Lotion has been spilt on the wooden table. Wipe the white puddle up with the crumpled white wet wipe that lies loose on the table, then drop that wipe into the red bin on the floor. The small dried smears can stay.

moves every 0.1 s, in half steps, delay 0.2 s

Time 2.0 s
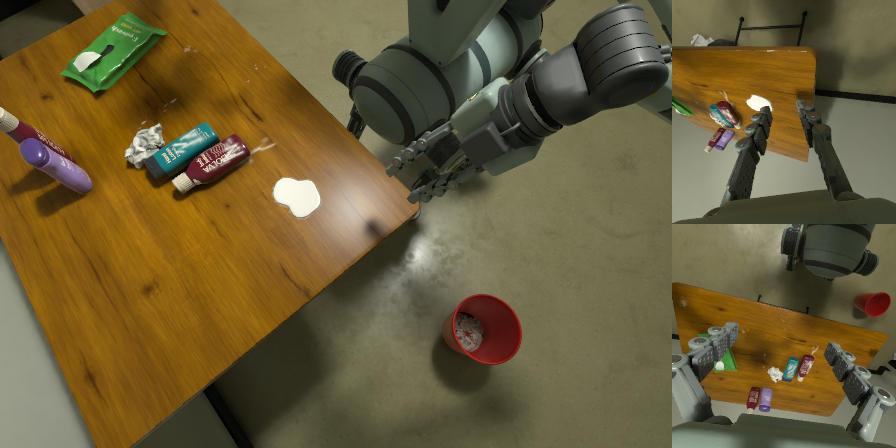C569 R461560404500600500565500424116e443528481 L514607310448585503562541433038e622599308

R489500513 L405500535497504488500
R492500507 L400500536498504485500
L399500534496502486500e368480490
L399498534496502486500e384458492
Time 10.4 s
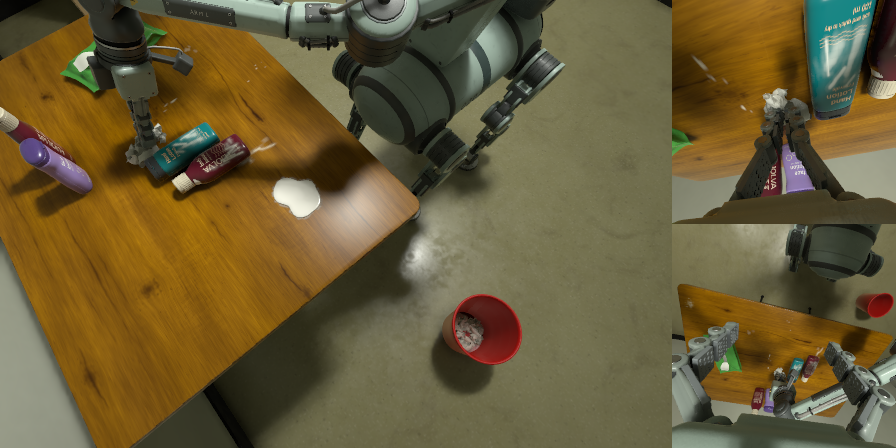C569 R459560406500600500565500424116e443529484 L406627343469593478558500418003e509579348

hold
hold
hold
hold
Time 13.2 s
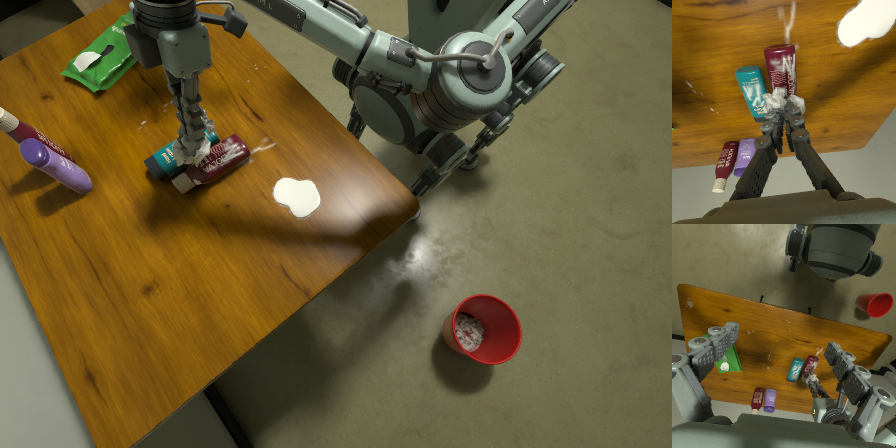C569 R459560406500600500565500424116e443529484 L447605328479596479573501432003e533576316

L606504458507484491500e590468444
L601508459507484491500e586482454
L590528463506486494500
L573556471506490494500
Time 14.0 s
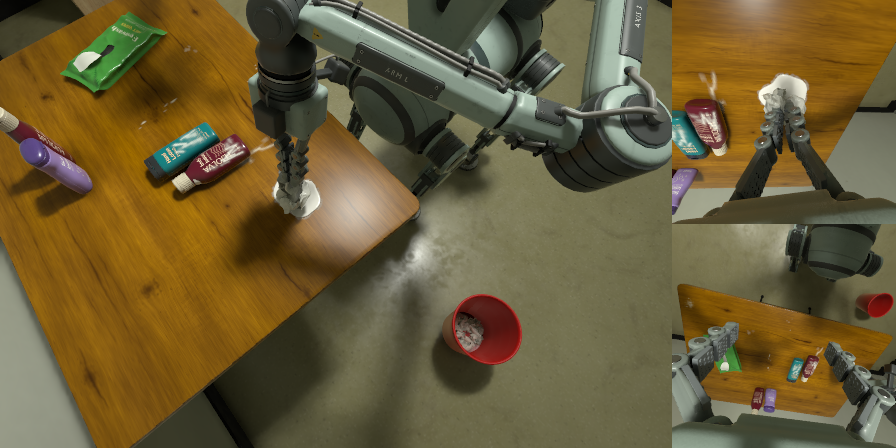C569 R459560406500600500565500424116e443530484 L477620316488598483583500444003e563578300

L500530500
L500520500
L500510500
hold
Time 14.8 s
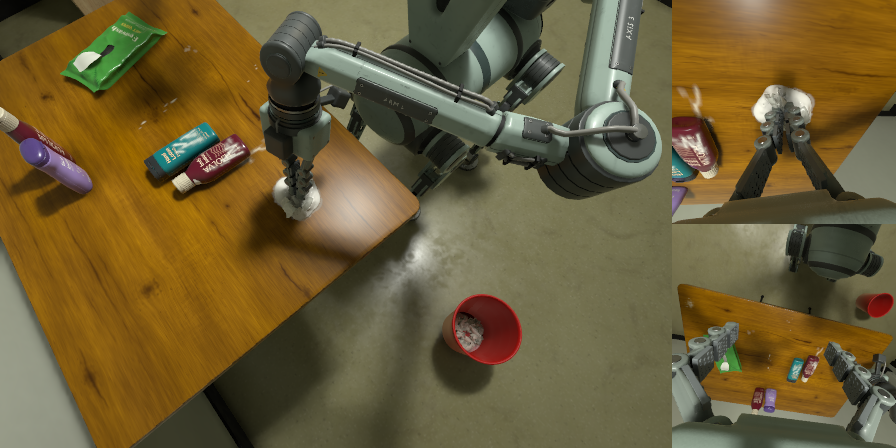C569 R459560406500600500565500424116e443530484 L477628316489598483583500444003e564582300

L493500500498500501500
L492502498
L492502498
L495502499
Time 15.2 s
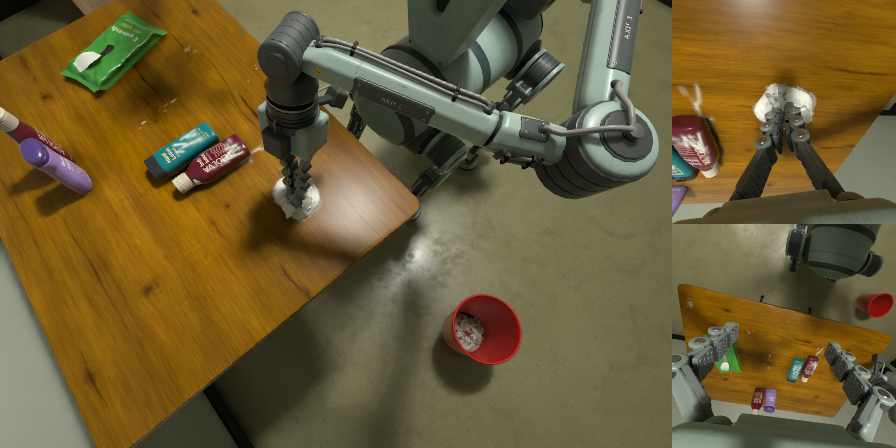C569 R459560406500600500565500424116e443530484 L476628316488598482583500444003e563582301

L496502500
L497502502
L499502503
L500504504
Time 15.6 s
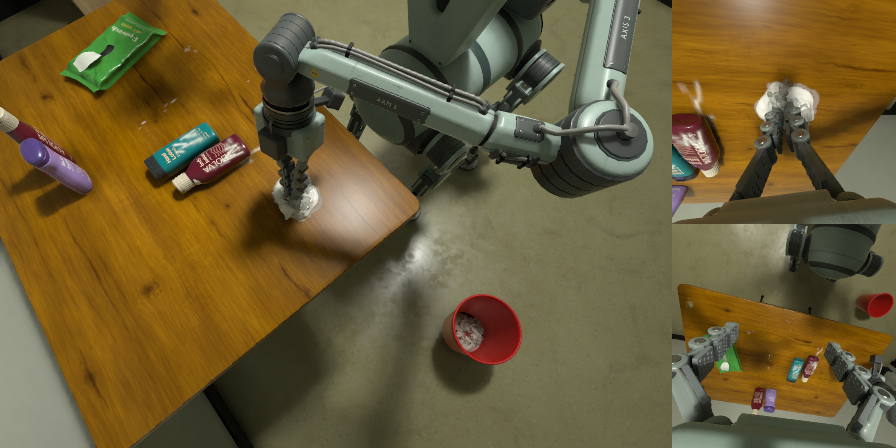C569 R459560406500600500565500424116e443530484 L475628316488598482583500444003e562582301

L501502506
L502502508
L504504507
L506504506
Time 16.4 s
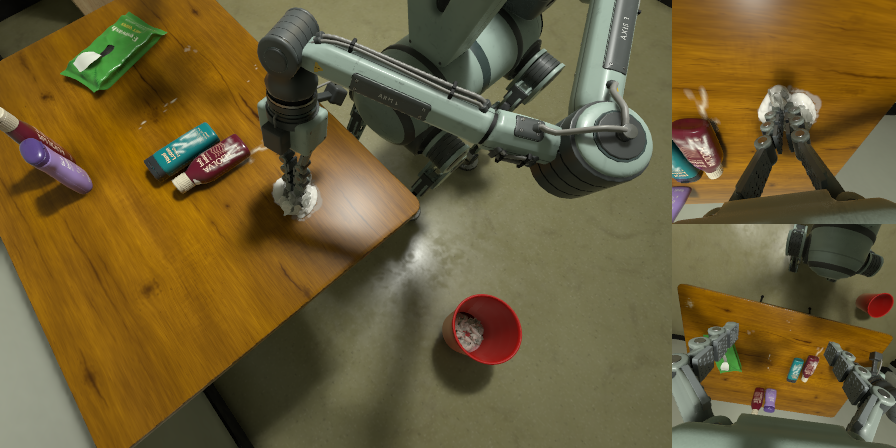C569 R459560406500600500565500424116e443530484 L476628318488598482583500444003e563582301

L505502497
L504502495
L502502492
L501502490
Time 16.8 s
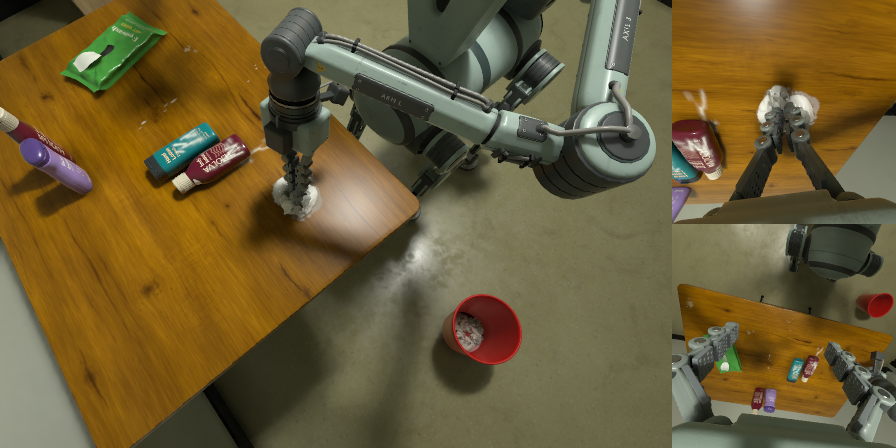C569 R459560406500600500565500424116e443530484 L477628318488598482583500444003e563582301

L501502490
L499502491
L499500491
L501500490
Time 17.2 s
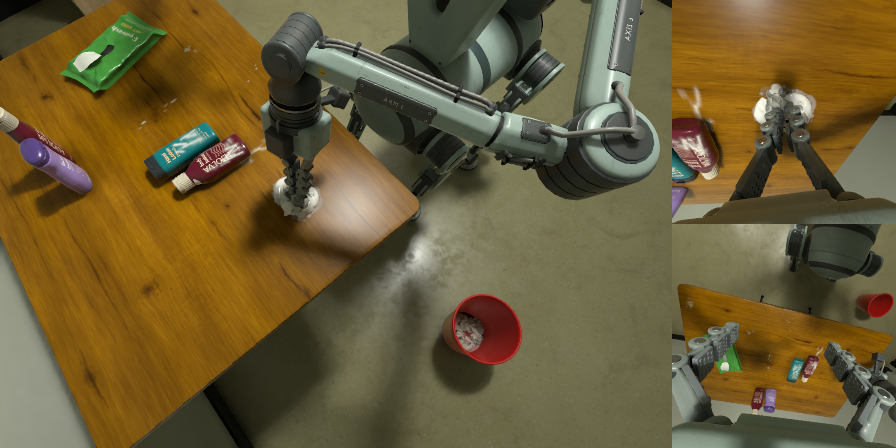C569 R459560406500600500565500424116e443530484 L477628316488598482583500444003e564582300

L502500492
L501500495
L501502497
L502502499
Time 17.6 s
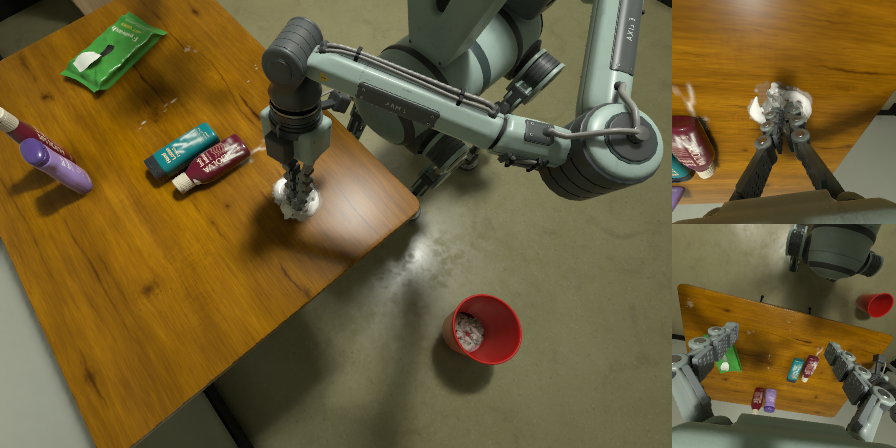C569 R459560406500600500565500424116e443530484 L477628314488598482583500444003e565582300

L504502500
L505502501
L505502504
L505504504
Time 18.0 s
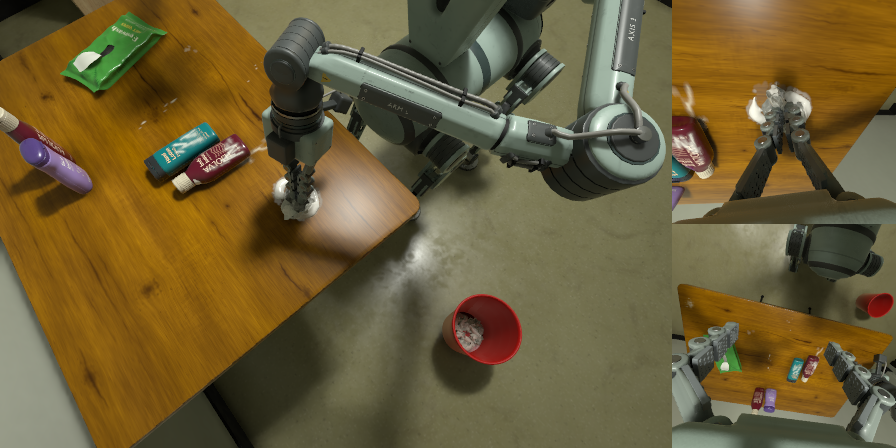C569 R459560406500600500565500424116e443530484 L478628314488598482583500444003e565582300

L505504504
L504504507
L502504508
L501506506
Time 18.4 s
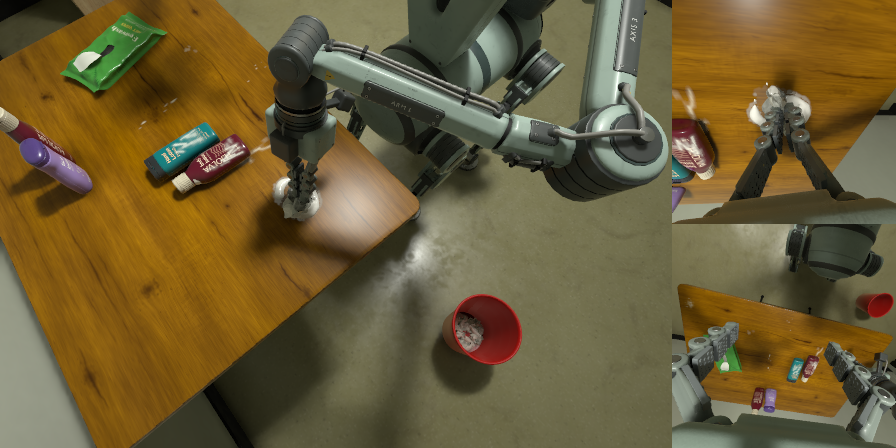C569 R459560406500600500565500424116e443530484 L479628315488598482583500444003e566583300

L500506504
L499504505
L496504505
L494504501
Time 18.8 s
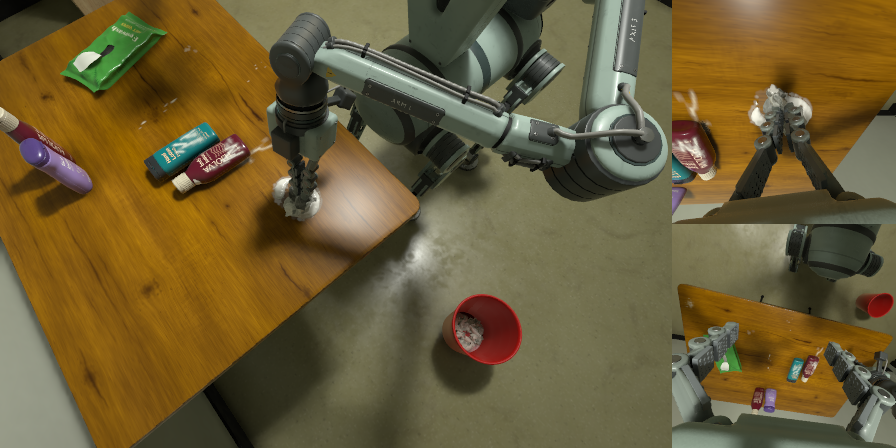C569 R459560406500600500565500424116e443530484 L479628316488598482583500444003e566583300

L493504500
L492504498
L490502499
hold
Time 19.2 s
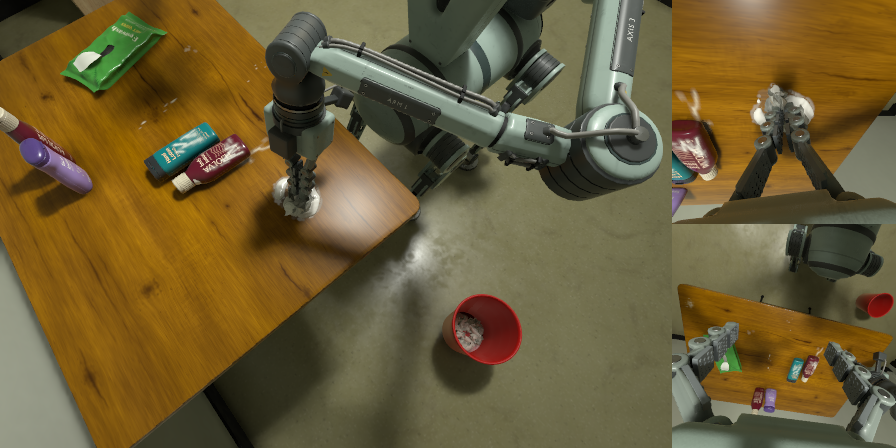C569 R459560406500600500565500424116e443530484 L478628316488598482583500444003e565583300

hold
hold
hold
hold
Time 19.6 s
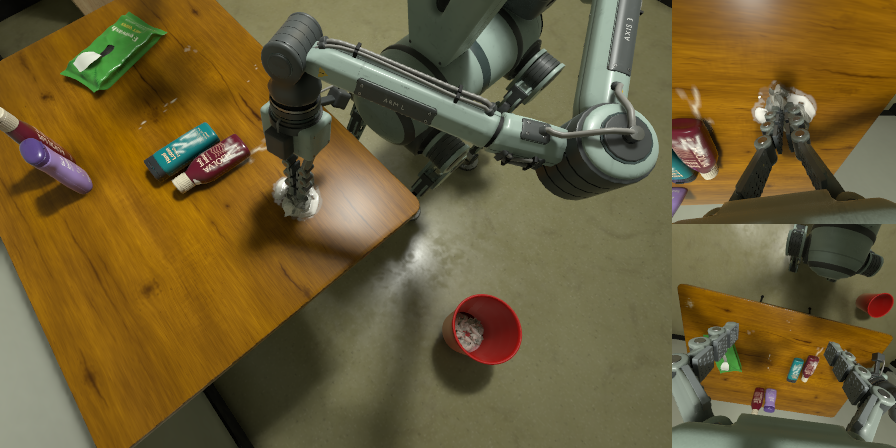C569 R459560406500600500565500424116e443530484 L477628316488598482583500444003e564583301

hold
hold
hold
L499490498
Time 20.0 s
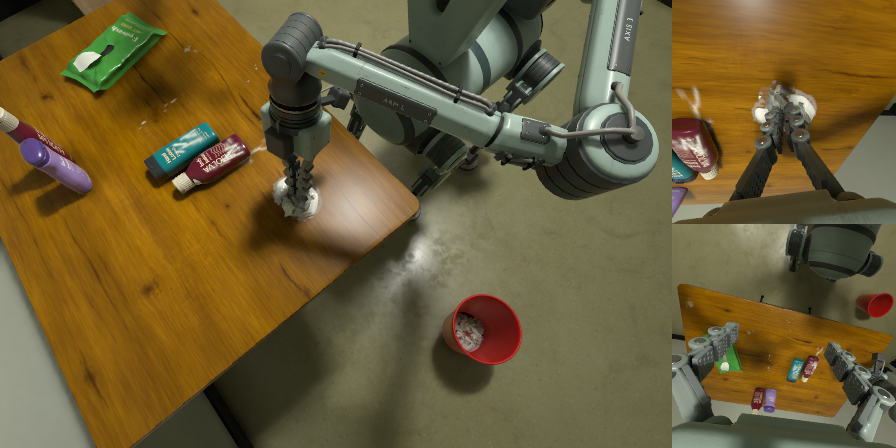C569 R459560406500600500565500424116e443530484 L477628316488598482583500444003e564583301

L502478496
L514466489
L528464481
L544474472
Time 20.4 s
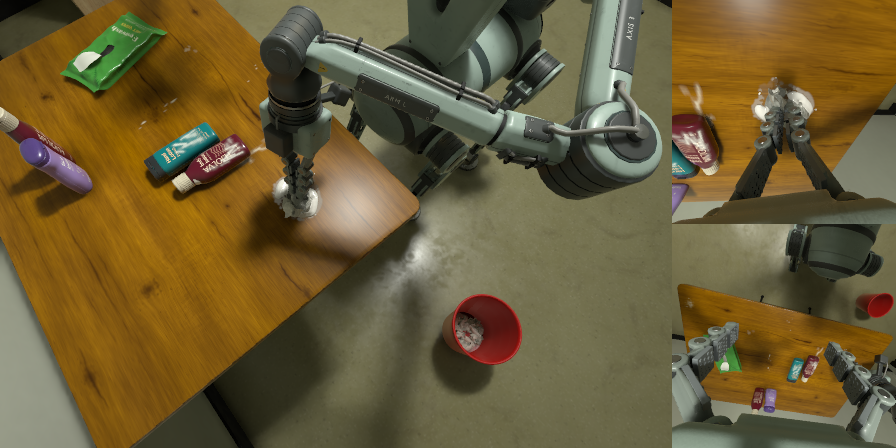C569 R459560406500600500565500424116e443530484 L479623314488598482583500444003e565581300

L554490466502500499500
L552512467
L541530476
L522536487
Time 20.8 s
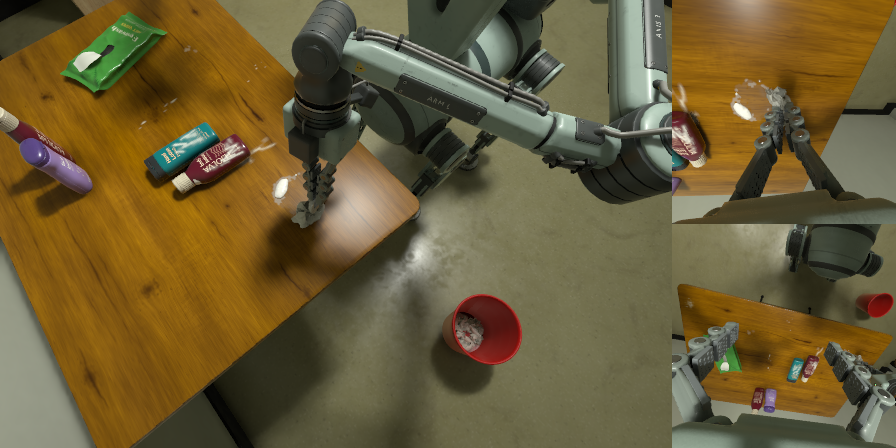C569 R459560406500600500565500424116e443530484 L489622308488598483583500444003e577580298

L509530495
L498518501
L493508504
L490504506
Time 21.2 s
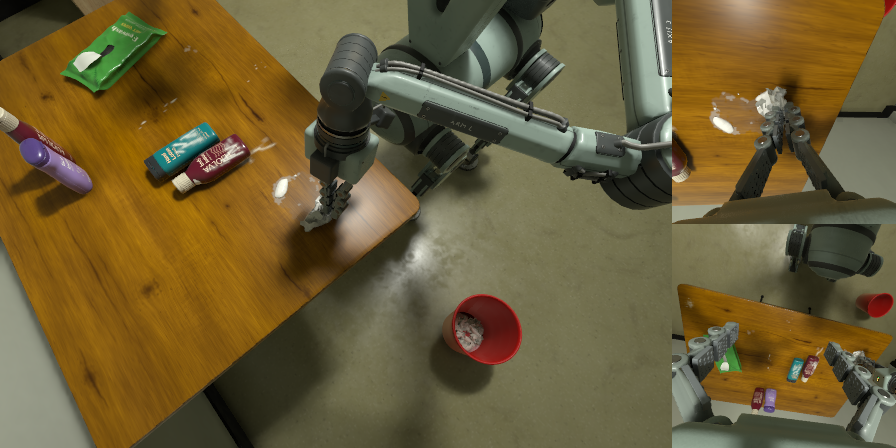C569 R459560406500600500565500424116e443530484 L492628307488598483583500444003e581583297

L490502506
L491500505
L491502505e491496501
L491502505e491494501
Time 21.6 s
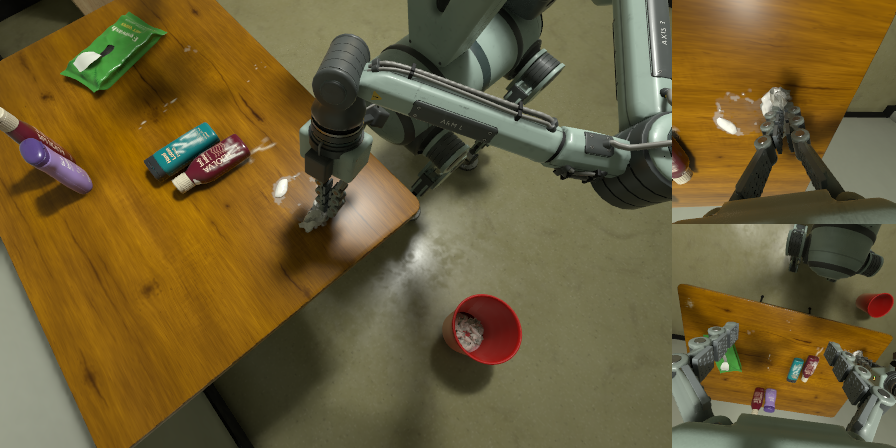C569 R459560406500600500565500424116e443530484 L490628308489598483583500444003e578583298

L492500507
L494502506
L495502503
L495502503
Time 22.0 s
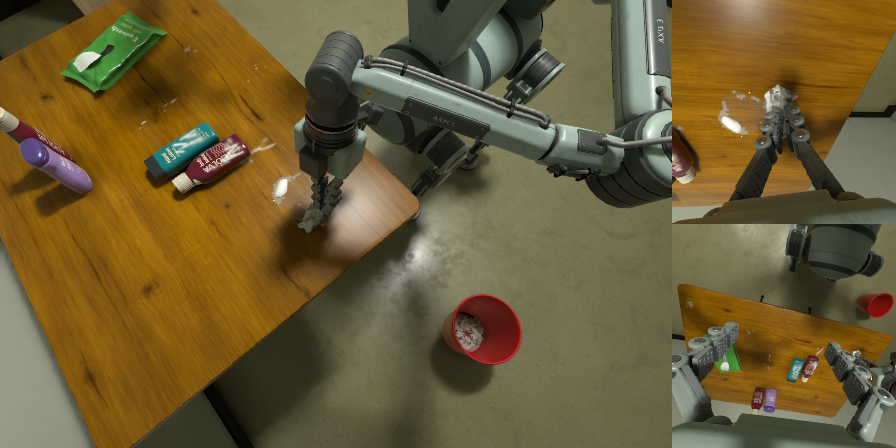C569 R459560406500600500565500424116e443529484 L488628309488598483583500444003e576582298

L495502503
L495500503
L493500504
L493502504
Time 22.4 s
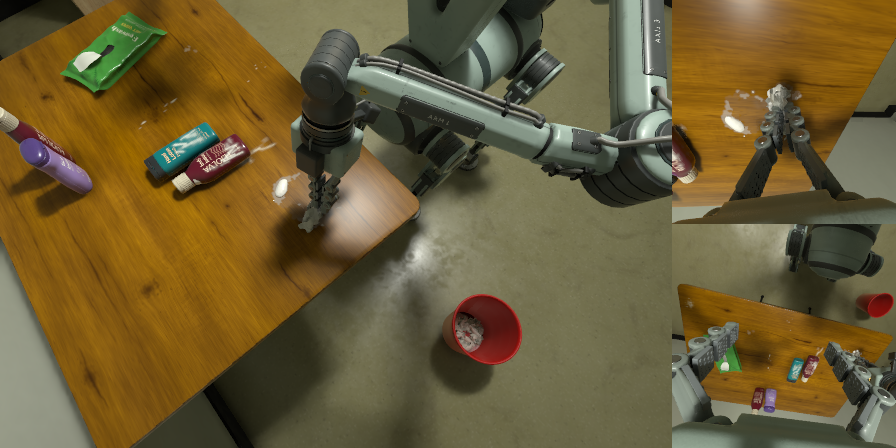C569 R459560406500600500565500424116e443529484 L487628310489598483583500444003e575583298

L493502504
L495502503
L495502503
L493500504
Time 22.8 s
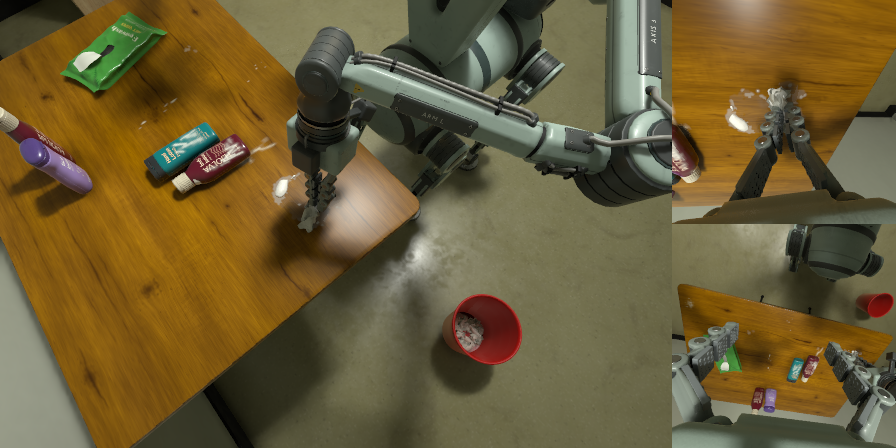C569 R459560406500600500565500424116e443529484 L486628311489598483583500444003e574583298

L493500504
L495502503
L495502503
L493502504
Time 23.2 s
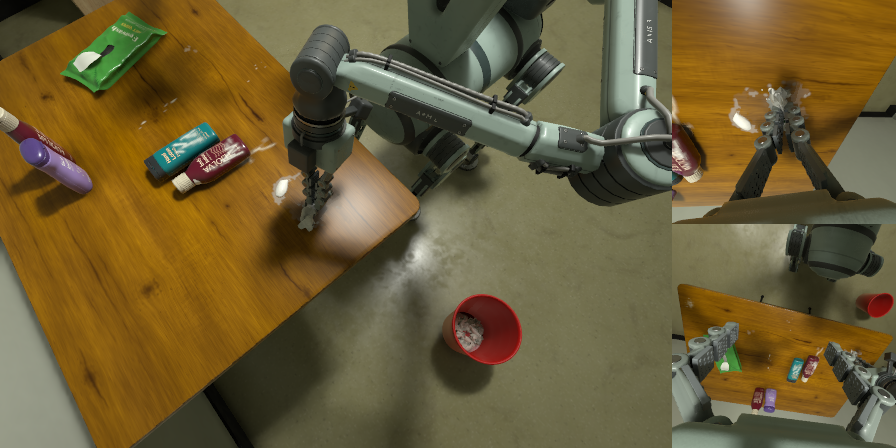C569 R459560406500600500565500424116e443529484 L485628311489598483583500444003e572583299

L493500504
L493500504
L493502504
L493502504
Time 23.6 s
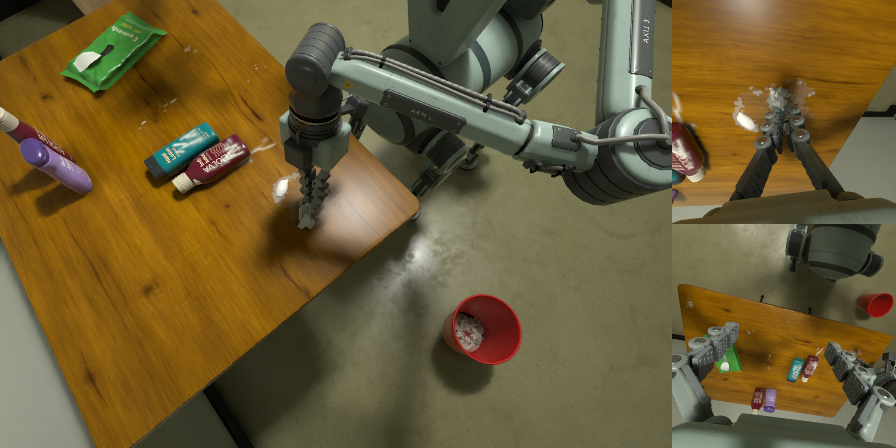C569 R459560406500600500565500424116e443529484 L483628312489598483583500444003e571583299

L493502504
L491500505
L491500505
L491502505
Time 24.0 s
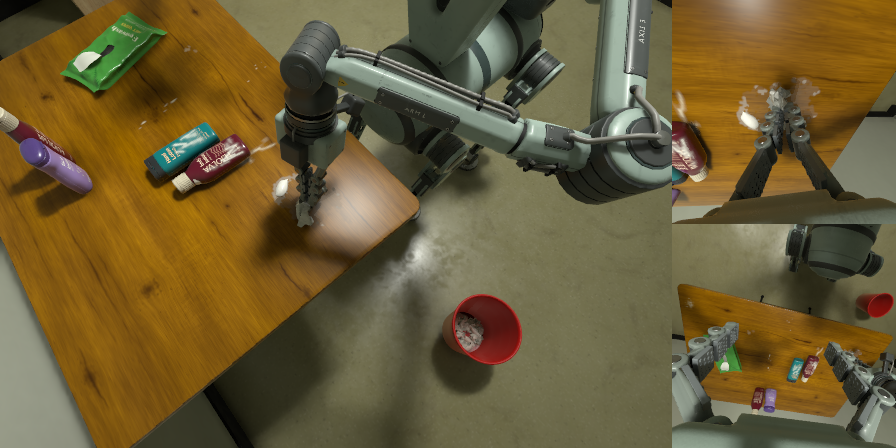C569 R459560406500600500565500424116e443529484 L482628313489598483583500444003e569583299

L491502505
L491500505
L491500505
L491502505
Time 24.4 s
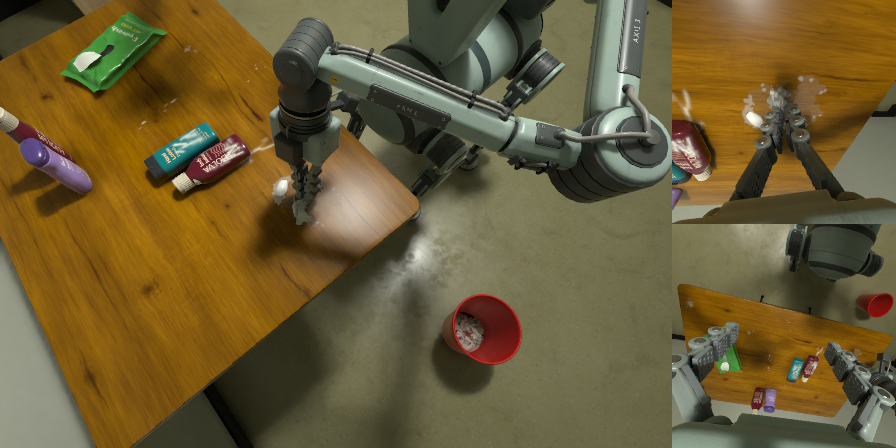C569 R459560406500600500565500424116e443529484 L480628314489598483583500444003e567583300

L491502505
L491500505
L491502505
hold
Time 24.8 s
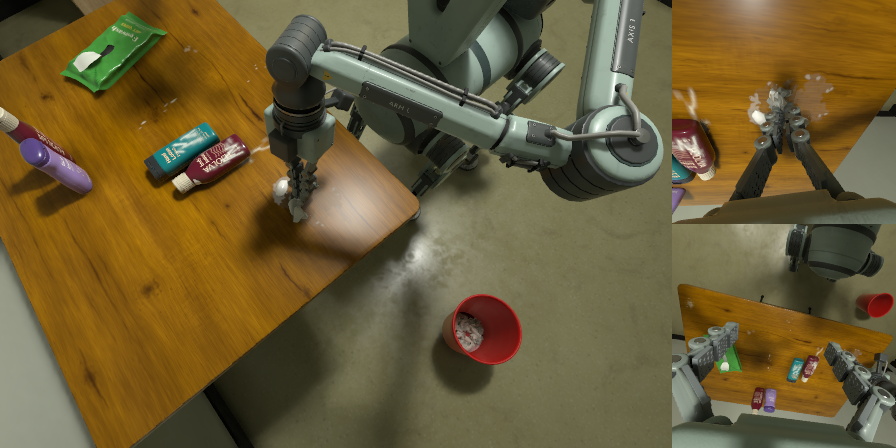C569 R459560406500600500565500424116e443529484 L478628316489598483583500444003e565583300

hold
hold
hold
hold
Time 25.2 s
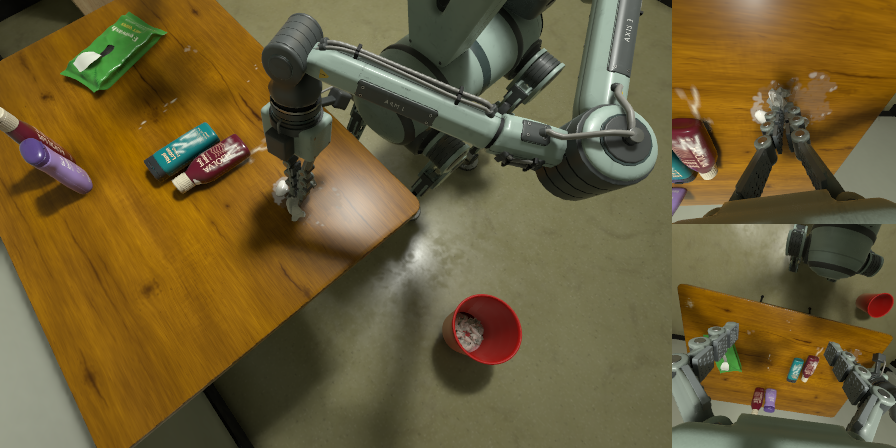C569 R459560406500600500565500424116e443529484 L477628316489598483583500444003e564583301

L499490503
L498478504
L486466511
L472464519
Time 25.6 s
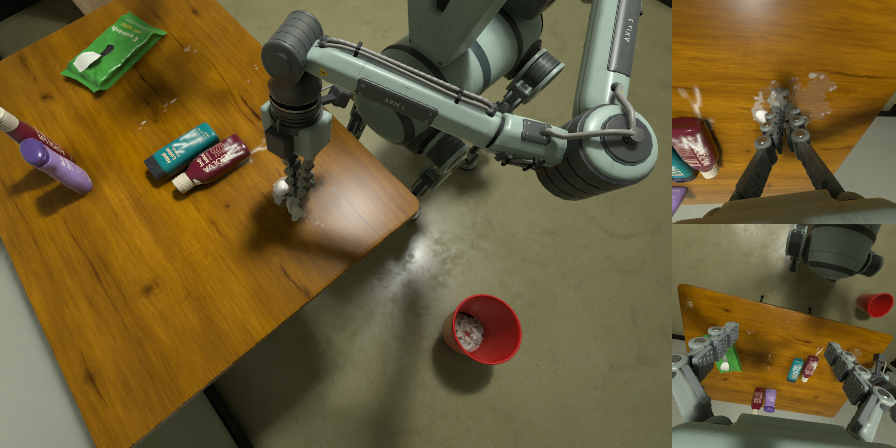C569 R459560406500600500565500424116e443529484 L477626316488598483583500444003e564582301

L456474531
L446488539e441484521
L450512537
L458530527
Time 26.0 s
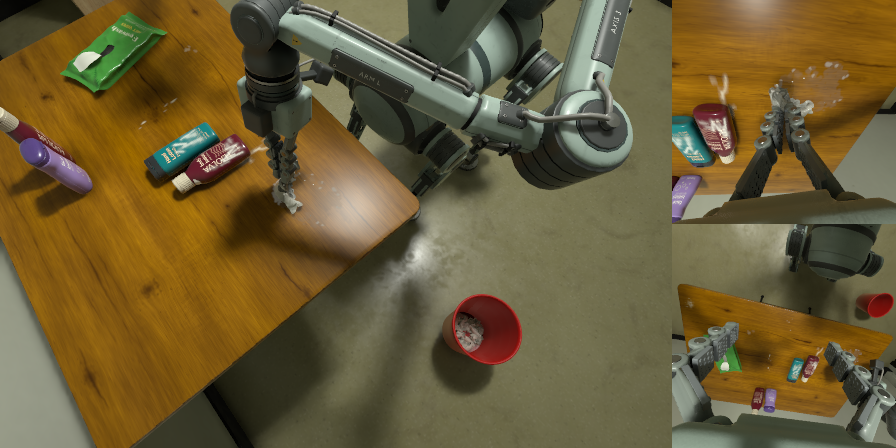C569 R459560406500600500565500424116e443530484 L468621323489598483583500444003e553579304

L477536516499502503500
L492530507
L503518498
L506508494
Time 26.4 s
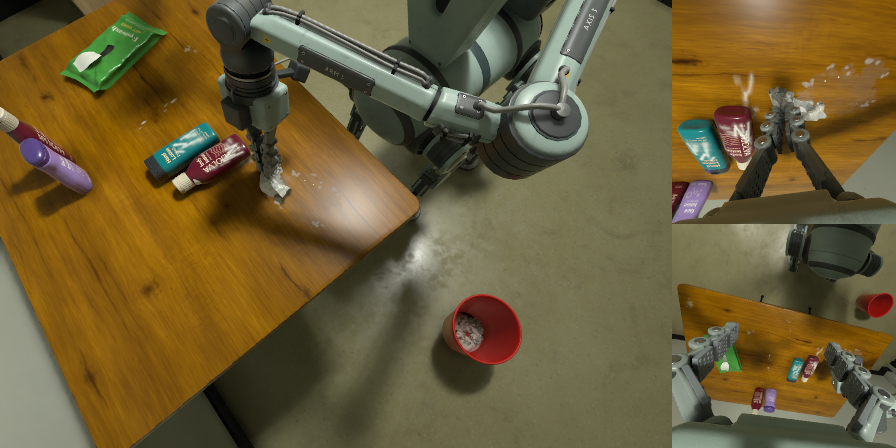C569 R459560406500600500565500424116e443530484 L463627327488598483582500443003e548582307

L508502493
L509500495
L510500494
L509500492
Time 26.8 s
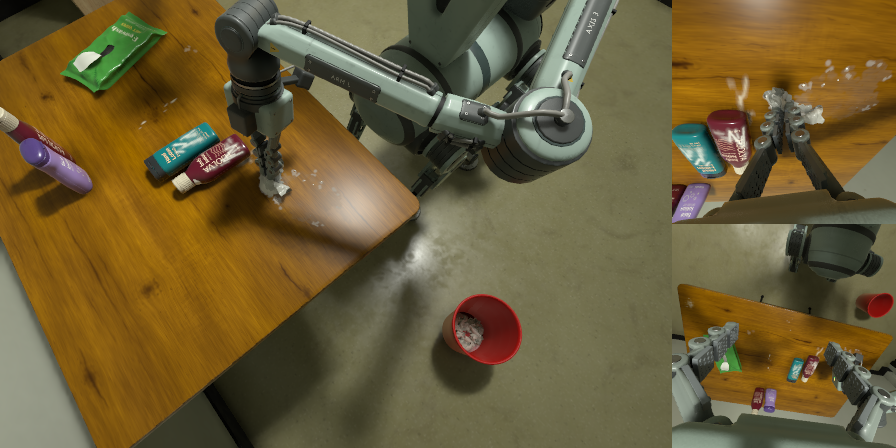C569 R459560406500600500565500424116e443530484 L464628325487598483582500443003e550583306

L508500493
L505500497
L505500497
L507500496
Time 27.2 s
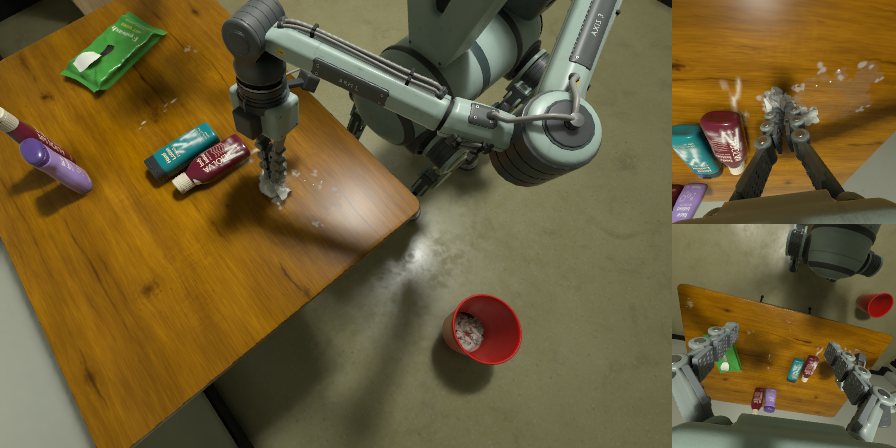C569 R459560406500600500565500424116e443530484 L466628324487598483582501443003e552583305

L507502496
L505502497
L504500495
L506500494
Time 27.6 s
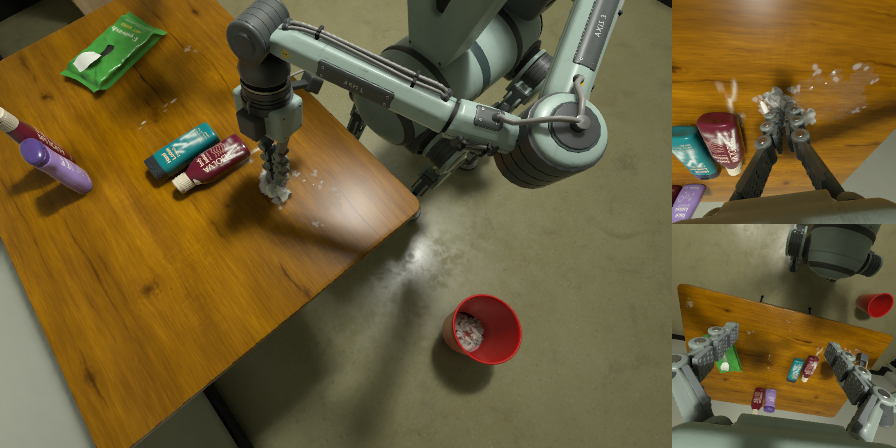C569 R459560406500600500565500424116e443530484 L467628324487598483582501443003e553583304

L507500496
L505500497
L505500497
L505500497
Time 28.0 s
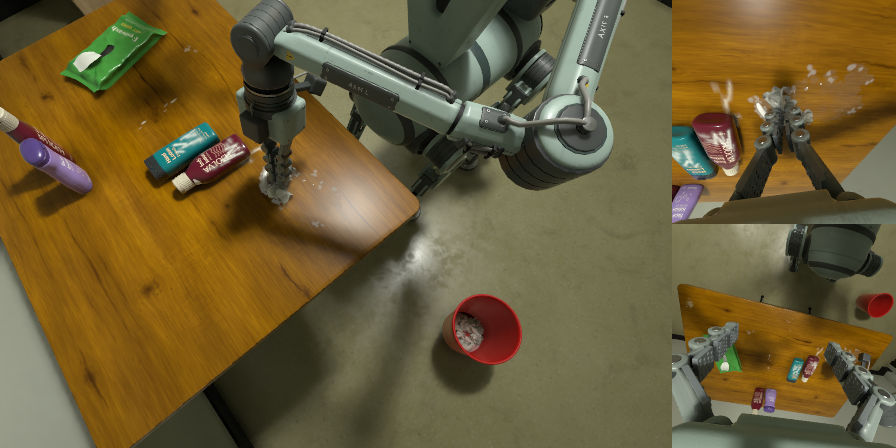C569 R459560406500600500565500424116e443530484 L468628323488598483582500443003e555583304

L507500496
L506502494
L504502495
L505500497
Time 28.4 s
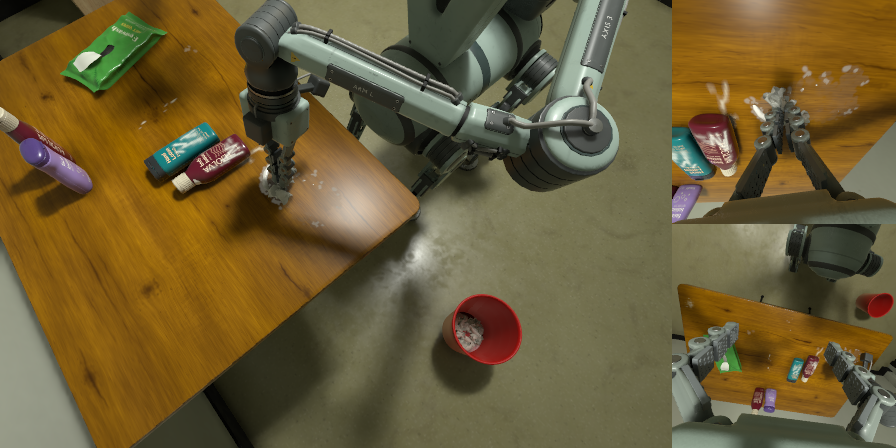C569 R459560406500600500565500424116e443530484 L470628322488598483582500443003e556583303

L507500496
L507500496
L505500497
L504500495
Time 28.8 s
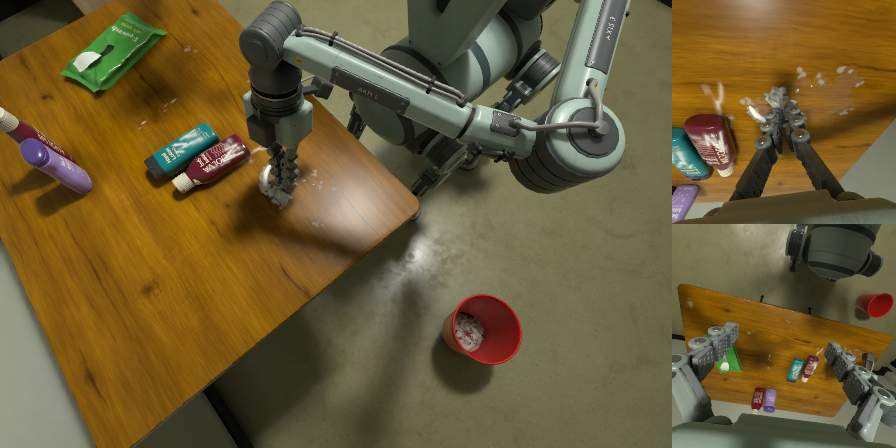C569 R459560406500600500565500424116e443530484 L471628321487598483582500443003e557583303

L506500494
L509500495
L509500495
L509502495
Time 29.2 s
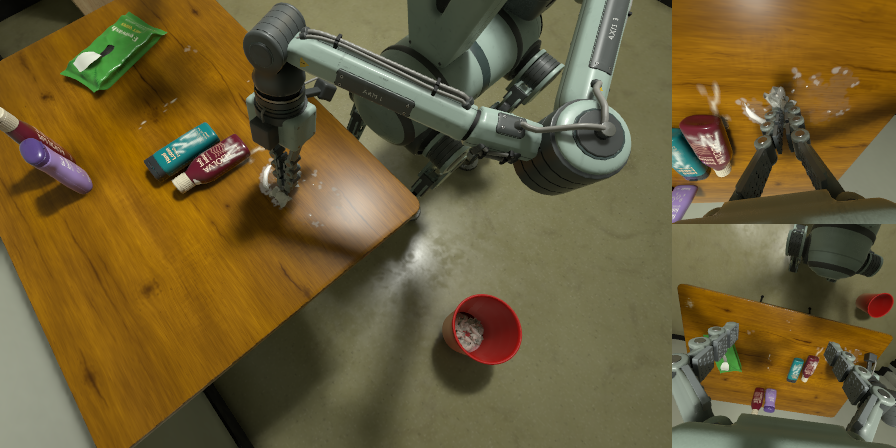C569 R459560406500600500565500424116e443530484 L472628320488598483582500443003e559583302

L508502493
L509500492
L509500492
L509500495
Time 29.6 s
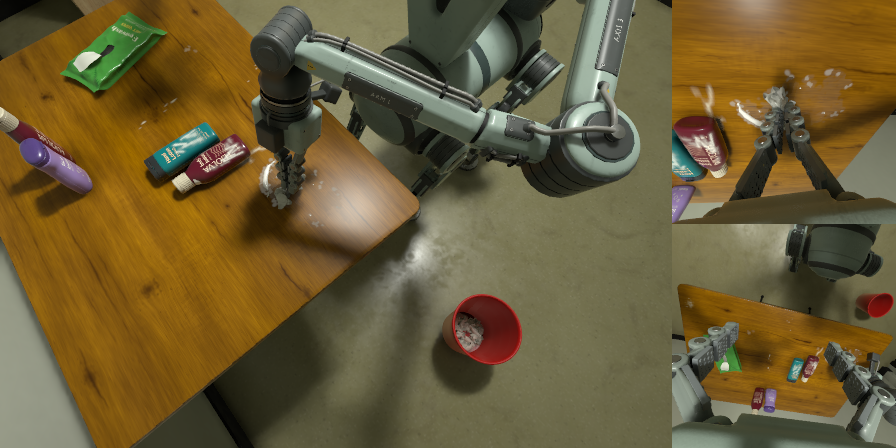C569 R459560406500600500565500424116e443530484 L475628318487598483582500443003e561583301

L509500495
L509500495
L508500493
L508500493
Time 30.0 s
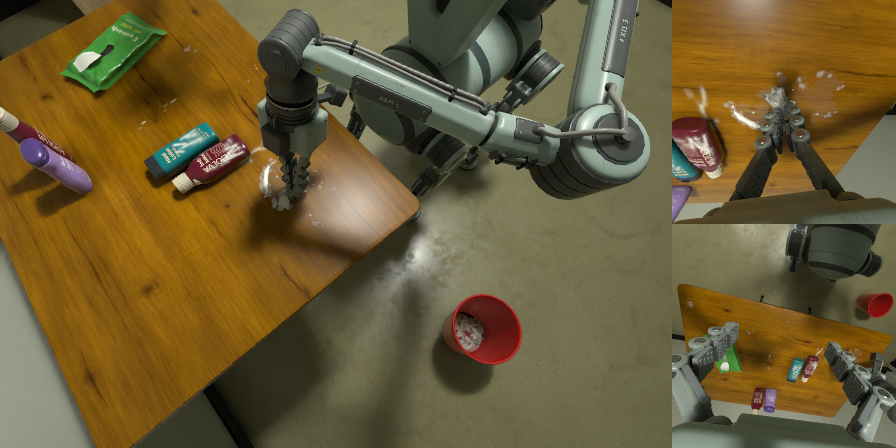C569 R459560406500600500565500424116e443530484 L476628317487598483582500443003e563583301

hold
L502500499
hold
hold
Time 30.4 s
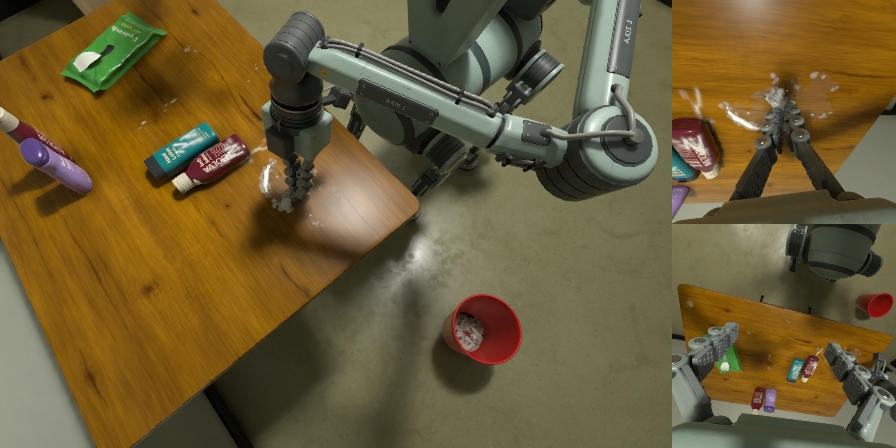C569 R459560406500600500565500424116e443530484 L477628316488598483582500443003e564583300

hold
hold
L505500497502498499500
L509498495501498497500
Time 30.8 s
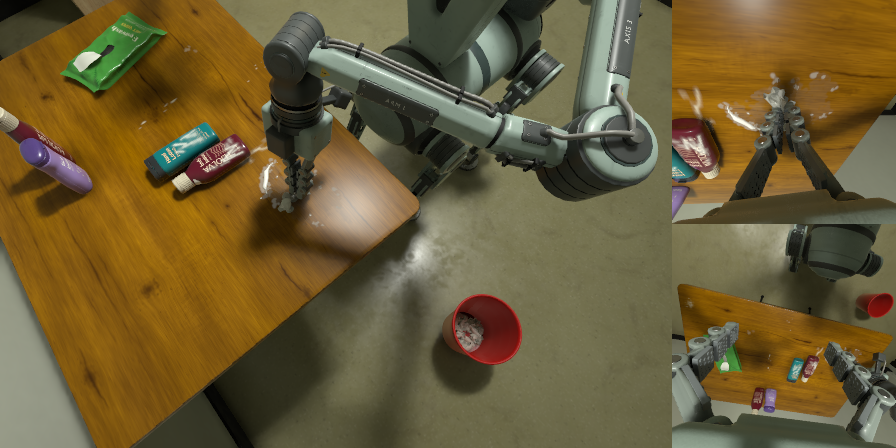C569 R459560406500600500565500424116e443530484 L477628316488598483582500443003e564583300

L509498492
L509498492
L512498493
L512498493
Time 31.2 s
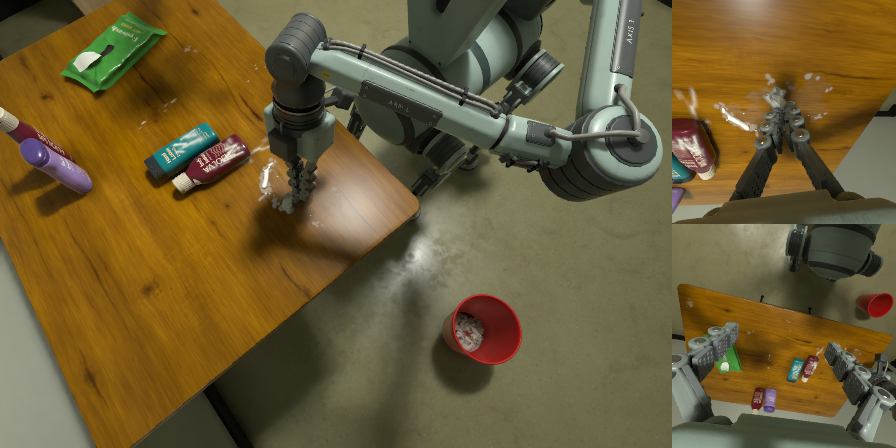C569 R459560406500600500565500424116e443530484 L479628315489598483583500444003e566583300

L510498494
L510498494e514494496
L510498494e514494496
L510500494e514496496
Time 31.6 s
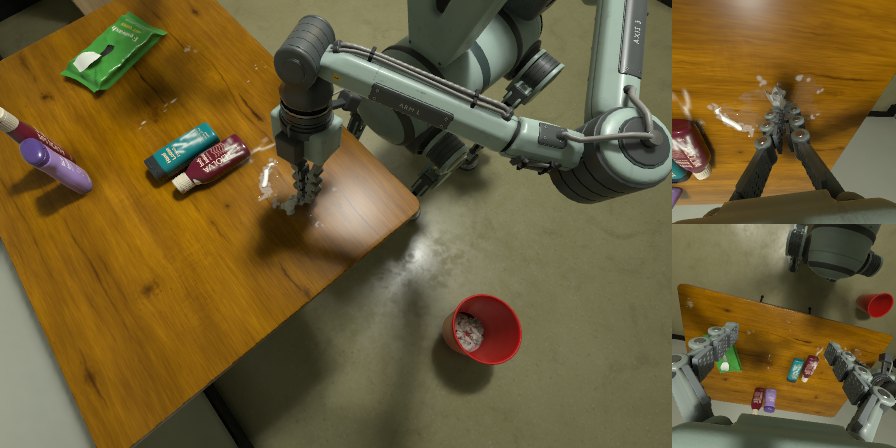C569 R459560406500600500565500424116e443530484 L482627313489598483583500444003e569583299

L510502494
L509500492
L510498494
L510500494
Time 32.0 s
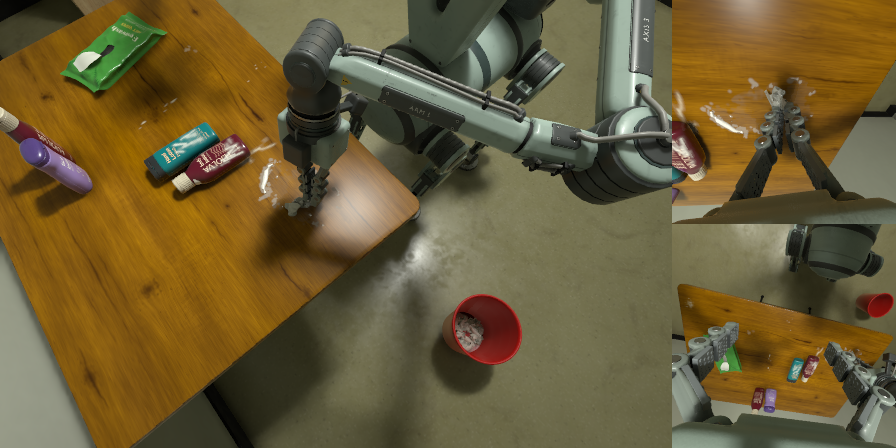C569 R459560406500600500565500424116e443530484 L484627312489598483583500444003e571582299

L510500494
L510500494
L510500494
L509500492
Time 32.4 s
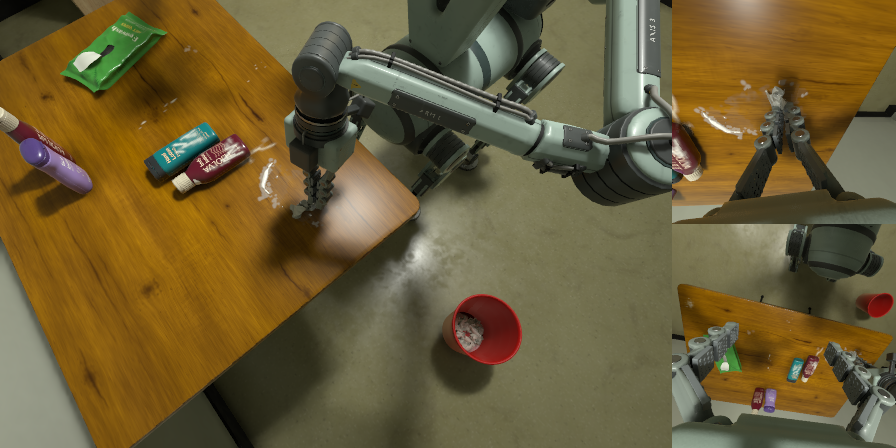C569 R459560406500600500565500424116e443530484 L486627311489598483583500444003e574582298

L509500492
L510500494
L510500494
L510500494
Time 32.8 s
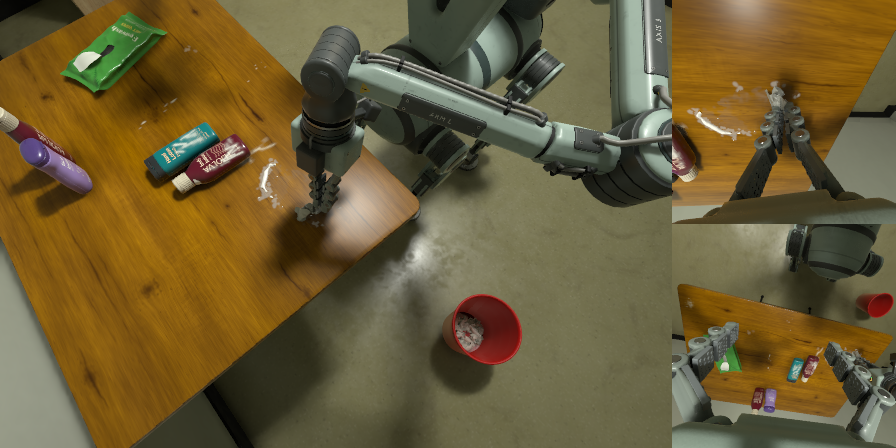C569 R459560406500600500565500424116e443530484 L489627309489598483583500444003e576582298

L510500494
L510498494
L507494496
L501488497
